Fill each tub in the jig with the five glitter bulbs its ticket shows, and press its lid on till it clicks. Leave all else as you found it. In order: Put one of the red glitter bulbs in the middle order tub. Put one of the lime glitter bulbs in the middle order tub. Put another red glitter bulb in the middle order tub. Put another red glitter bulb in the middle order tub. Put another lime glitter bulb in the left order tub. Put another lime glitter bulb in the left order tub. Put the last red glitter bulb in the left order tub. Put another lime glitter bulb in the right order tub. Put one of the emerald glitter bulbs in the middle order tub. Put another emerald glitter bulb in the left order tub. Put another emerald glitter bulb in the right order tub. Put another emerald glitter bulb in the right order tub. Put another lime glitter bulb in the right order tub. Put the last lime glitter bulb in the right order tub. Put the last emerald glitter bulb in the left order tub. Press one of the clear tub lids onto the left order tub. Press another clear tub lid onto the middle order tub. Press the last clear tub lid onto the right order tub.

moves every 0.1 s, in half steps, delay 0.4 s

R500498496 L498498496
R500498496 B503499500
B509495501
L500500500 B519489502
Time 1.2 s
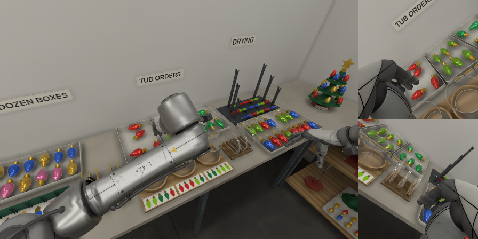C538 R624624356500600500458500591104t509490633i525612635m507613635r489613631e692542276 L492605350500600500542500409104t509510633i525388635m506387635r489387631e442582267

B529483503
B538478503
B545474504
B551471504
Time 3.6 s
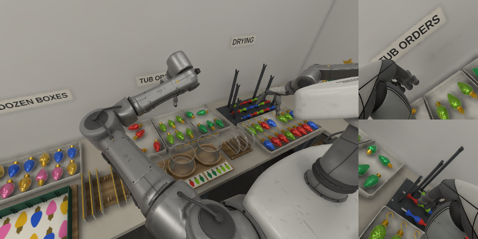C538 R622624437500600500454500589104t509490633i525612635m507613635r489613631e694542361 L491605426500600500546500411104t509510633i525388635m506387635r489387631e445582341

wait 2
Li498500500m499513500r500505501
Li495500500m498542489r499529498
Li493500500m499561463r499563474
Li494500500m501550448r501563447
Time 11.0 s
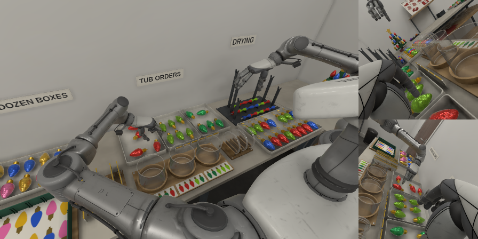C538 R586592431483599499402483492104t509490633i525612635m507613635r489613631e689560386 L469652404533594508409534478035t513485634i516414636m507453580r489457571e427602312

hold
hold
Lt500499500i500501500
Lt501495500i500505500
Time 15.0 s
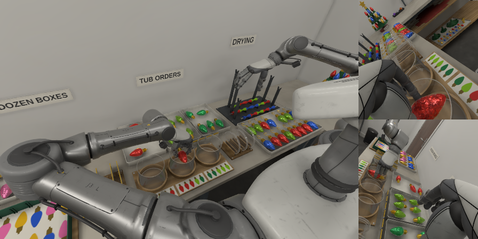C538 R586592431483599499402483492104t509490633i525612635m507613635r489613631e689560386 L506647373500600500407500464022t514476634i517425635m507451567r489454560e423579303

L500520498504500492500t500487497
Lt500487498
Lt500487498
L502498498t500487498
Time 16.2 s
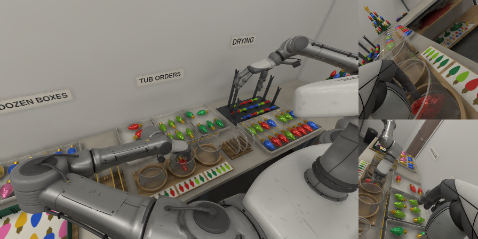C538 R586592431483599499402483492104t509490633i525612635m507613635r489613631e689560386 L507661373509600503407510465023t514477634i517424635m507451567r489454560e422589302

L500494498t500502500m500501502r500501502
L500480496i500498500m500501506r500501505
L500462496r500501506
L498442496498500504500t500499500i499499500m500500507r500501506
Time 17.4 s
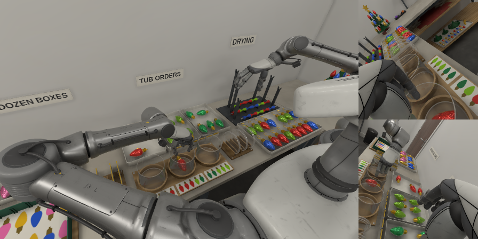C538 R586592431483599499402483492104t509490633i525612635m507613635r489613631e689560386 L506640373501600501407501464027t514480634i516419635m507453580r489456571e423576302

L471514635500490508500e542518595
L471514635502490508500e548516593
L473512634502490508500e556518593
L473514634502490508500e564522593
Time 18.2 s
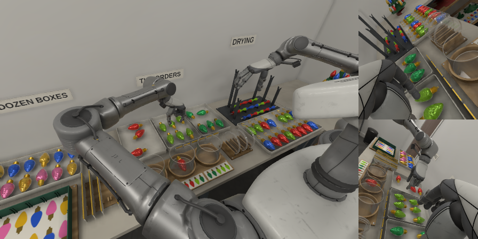C538 R586592431483599499402483492104t509490633i525612635m507613635r489613631e689560386 L497632417493600498411493455027t514480634i516419635m507453580r489456571e437573329

L485558560504496506500
L489540532
hold
L498504498502498502500
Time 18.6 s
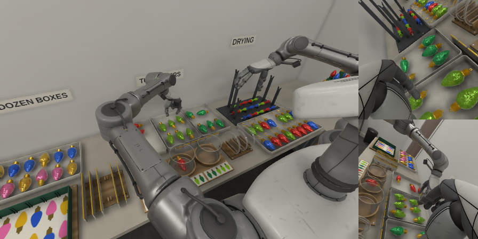C538 R586592432483599499402483492104t509490633i525612635m507613635r489613631e689560386 L492640443489599496415489449027t514480634i516419635m507453580r489456571e452580347

hold
L500500498
hold
L500502498t500501499i500499500
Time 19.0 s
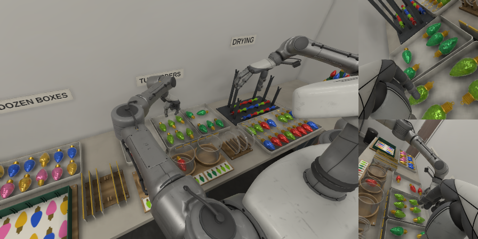C538 R586592431483599499402483492104t509490633i525612635m507613635r489613631e689560386 L490647449487599498415488448027t514480634i516419635m507453580r489456571e460586353

L500522498t499503499i500497500
L500548498e510526508
L500566498t500502500
L498568500
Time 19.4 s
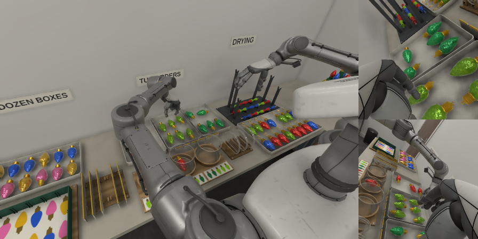C538 R587592432483599499402483492104t509490633i525612635m507613635r489613631e689560386 L490647449487599498416488447027t514480634i516419635m507453580r489456571e460586353

L498560498
L500546498
L500526496
hold
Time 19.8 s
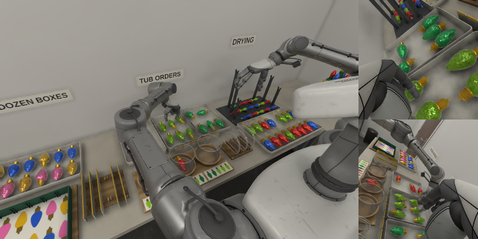C538 R586592432483599499402483492104t509490633i525612635m507613635r489613631e689560386 L490657449487599497416488447032t513482634i516416635m507453580r489456571e461590354

hold
hold
hold
hold
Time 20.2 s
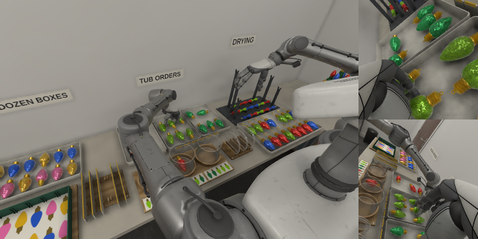C538 R586592431483599499402483492104t509490633i525612635m507613635r489613631e689560386 L490666450487599498416488447032t513482634i516416635m507453580r489456571e462596355

hold
L500496496
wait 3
Lt500497500i500502500
Lt501494500i500506500
Lt501491500i500509500
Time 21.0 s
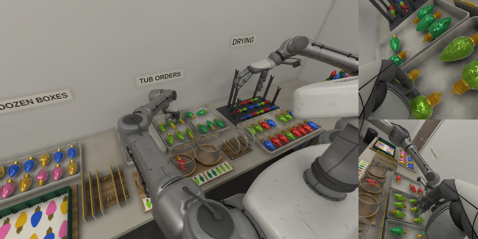C538 R586592431483599499402483492104t509490633i525612635m507613635r489613631e689560386 L490666449487599498416488447032t513482634i516416635m507453580r489456571e462596355

Lt500499500i500501500
Lt500495499i501505499m500500499r500500499
Lt500491498i501509498m500500496r500500497
Lt501488498i502512498
Lt500489498i501511498m500500497r500500497
Lt501488498m500500497r500500497
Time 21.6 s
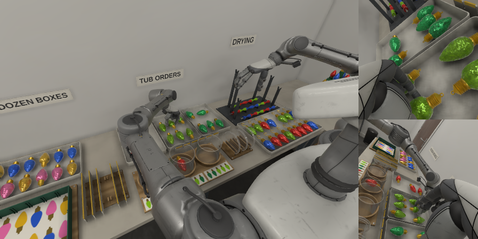C538 R586592431483599499402483492104t509490633i525612635m507613635r489613631e689560386 L490666449487599498416488447023t514476634i516422635m507453580r489456571e462596355

Lt501488498i501511498m500500497r500500497
Lt501488498m500500497r500500497
L498488496t501488498i501511498m500500497r500499497
L498462496t501489498m500500497r500499497
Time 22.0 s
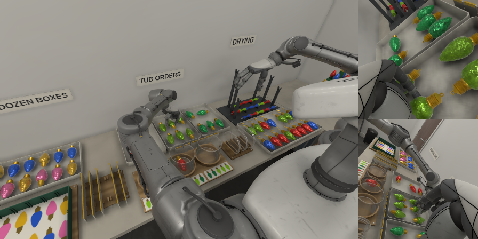C538 R586592431483599499402483492104t509490633i525612635m507613635r489613631e689560386 L490666449487599498416488447021t514475633i517424635m507453576r489456568e462596355

L500430498t501489498m500500497r500499497e500464502
Re494498506 L500400496500504498500t501489498m500500497e502446502
L502384488500506498500t500489498m500499497r500499498e496438496
L505378470500510496500t500489498e482438486
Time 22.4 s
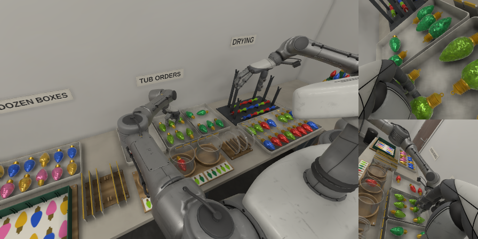C538 R586592431483599499402483492104t509490633i525612635m507613635r489613631e689560386 L490665449487599498416488447020t514475634i517424635m507453573r489456564e462596354

L509394442500512494500t500488498r500499499e459446465
L514424408500514494500t500488498e435458443
L518458382498516494500t500488498e423476424
L523482370498516494500t500488498e426488421
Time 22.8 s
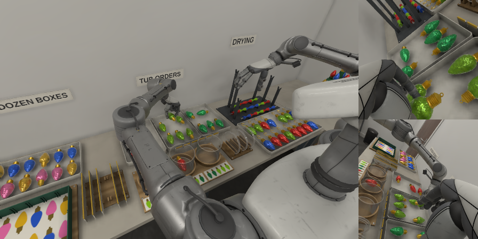C538 R586592432483599499402483492104t509490633i525612635m507613635r489613631e689560386 L490647449488599498415488449021t514475634i517424635m507452569r489455561e460585353

L525494368498516492500t500488497e433494423
L525500366496516492500t500488497e441496423
L525500366496516492500t500488497e447498423
L525500366496516494500t500489498e453498423
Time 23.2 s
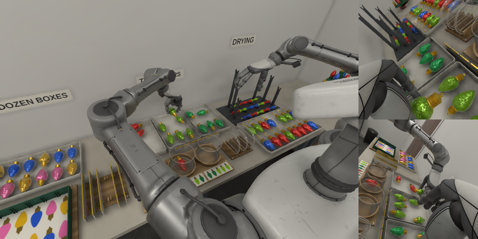C538 R586592431483599499402483492104t509490633i525612635m507613635r489613631e689560386 L493631433490600500410491458021t514475634i517424635m507452568r489454560e447576342

L525500366498516494500t500489498e459498425
L525500366498516492500t500489498e463498423
L522510378496514492500t500488498e469504431
L518532404496512494500t500488498e477516450
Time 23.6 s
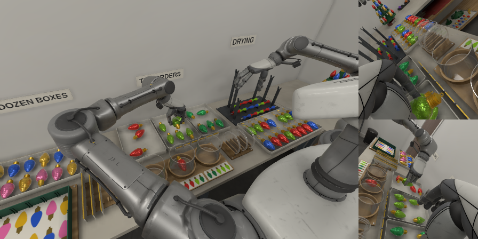C538 R586592431483599499402483492104t509490633i525612635m507613635r489613631e689560386 L499630406495600501405495468021t514475634i517424635m507452568r489454560e434573324

L511550438498508496500t500488497e487528474
L507558470498504492500t500488497e490536488
L504556488500502488500t500488497
L506552498502500480500t500488498
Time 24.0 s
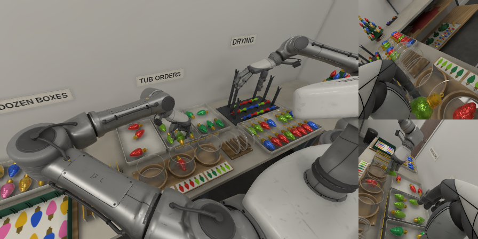C538 R586592431483599499402483492104t509490633i525612635m507613635r489613631e689560386 L504630380498600501402499478021t514475634i517424635m507452568r489454560e426572308

L508548498505500472500t500488498
L506544500507500470500t500488498
L506538498507500474500t500488497
L504528498504500482500t500488497
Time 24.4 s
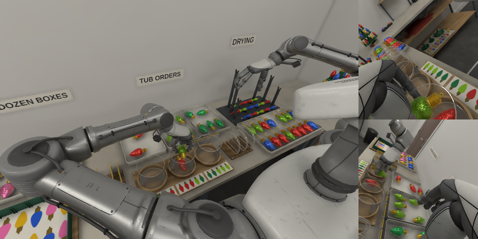C538 R586592432483599499402483492104t509490633i525612635m507613635r489613631e688560386 L506641372503600501402504482021t514475634i517424635m507452568r489454560e423578304

L504518498502500488500t500488497
Lt500488498
Lt500488498
Lt500488498
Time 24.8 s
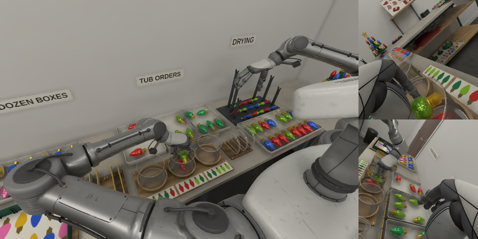C538 R586592431483599499402483492104t509490633i525612635m507613635r489613631e689560386 L508650373522597504404523482021t514475634i517424635m507452568r489454560e422590300

Lt500488497
Lt500493499i501507499
L500498498t500499500i500501500
L500496498t500501500i500499500
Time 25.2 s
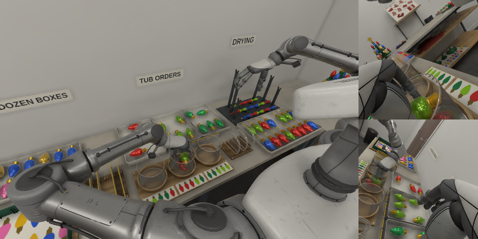C538 R586592431483599499402483492104t509490633i525612635m507613635r489613631e689560386 L508653373527596505406528483021t514475634i517424635m507452568r489454560e421594299

hold
L500496498t500501500i500499500
L500496498i500499500
L500494498t500503500i500497500
hold
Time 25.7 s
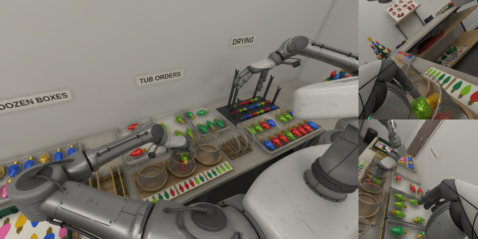C538 R586592431483599499402483492104t509490633i525612635m507613635r489613631e689560386 L508653373527596505406528483023t514476634i517422635m507452568r489454560e421594299

L500490498i500499500m500501503r500501503
L498474498500500504500m500501506r500501505
Re496502506 L496458498498500514500m500502508r500501506e502454510
L492450496495500530500i500499500m500501508r500501506e509428526
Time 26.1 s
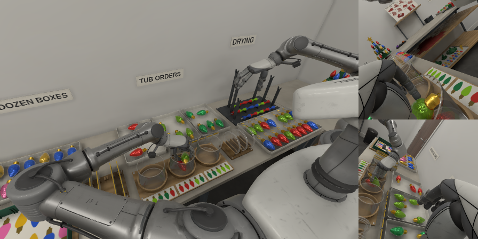C538 R586592431483599499402483492104t509490633i525612635m507613635r489613631e689560386 L508652373527596505406528482026t514478634i516420635m507452568r489454560e421594299

L490444496493498538500m500500506r500501505e513416528
L488428500493494534500m500499504r500501504
L480424508494484522500r500501503
L464442523496464510500
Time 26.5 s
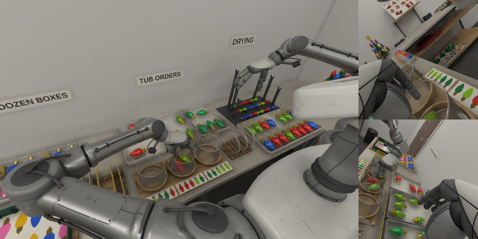C538 R586592431483599499402483492104t509490633i525612635m507613635r489613631e689560386 L508646373521598504404521482027t514479634i516420635m507453575r489455566e421589300

L449470537498446502500
L441490543500438500500
L441500545502436500500
L443504545502436500500
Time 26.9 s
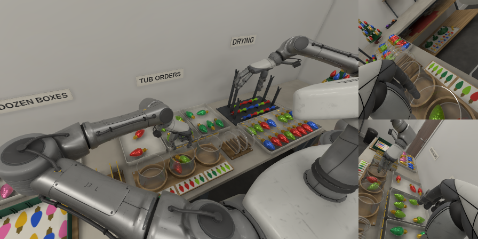C538 R587592432483599499402483492104t509490633i525612635m507613635r489613631e688560386 L503633374500600500403500474027t514479634i516419635m507453580r489456571e424574303

L445504545502436500500e498498490
L445504545502436502500
L445504545502436502500
L443506545502436500500
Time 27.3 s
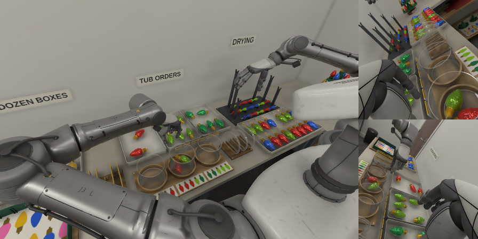C538 R586592431483599499402483492104t509490633i525612635m507613635r489613631e688560386 L492631383500600499424500435027t514479634i516419635m507453580r489457571e423570297

L443506545502436500500
L443506545502436502500
L443504545502438502500
L445504545502438502500
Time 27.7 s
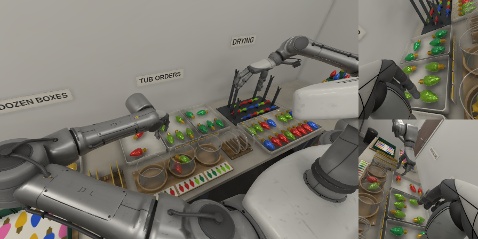C538 R586592431483599499402483492104t509490633i525612635m507613635r489613631e689560386 L480632393500600499460499408027t514479634i516419635m507453580r489457571e422570296

L443506545502436502500e511514544
L445506545500436502500e517510554
L443508545500436502500e519512556
L443514545500436502500e523520562
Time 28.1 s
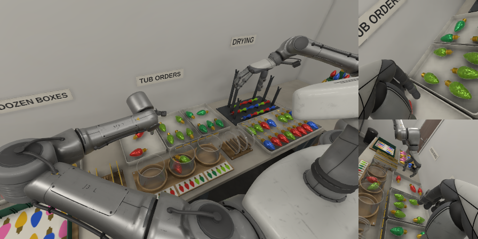C538 R586592431483599499402483492104t509490633i525612635m507613635r489613631e688560386 L468632403501600500504500400027t514479634i516419635m507453580r489457571e423574300

L441526547500436502500e527522567
L441540547500438502500
L445550543502444502500
L455554535502456502500
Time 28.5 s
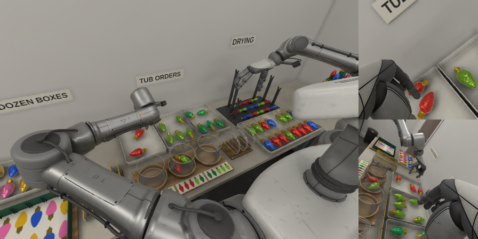C538 R586592431483599499402483492104t509490633i525612635m507613635r489613631e689560386 L457634412501600500547499412028t514479634i516419635m507453580r489457571e426576309

L470546523500470502500
L486526510500486502500
hold
hold
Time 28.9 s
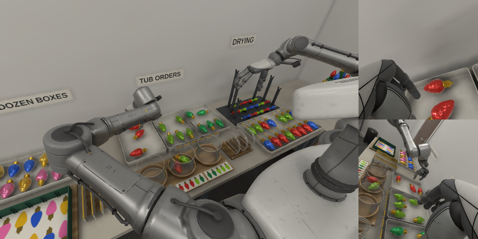C538 R586592432483599499402483492104t509490633i525612635m507613635r489613631e689560386 L445642422501600500579499439028t514479634i516419635m507453580r489457571e431581321

hold
L498500498
L498502498t500501500i500499500
L498522498t500503500i500497500
